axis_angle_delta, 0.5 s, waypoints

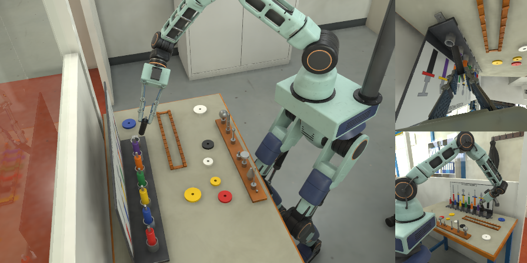R 527 -293 148, 61 51 -60, -77 55 -32, 20. Base. Camera 891 630 946, -39 -63 -67, -83 56 -4

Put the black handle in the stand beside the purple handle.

position: 2.8 -2.7 0.2; rotation: 0.73 0.07 -0.68 27.8; gripper: 0.0
base: 0.0 0.0 0.0
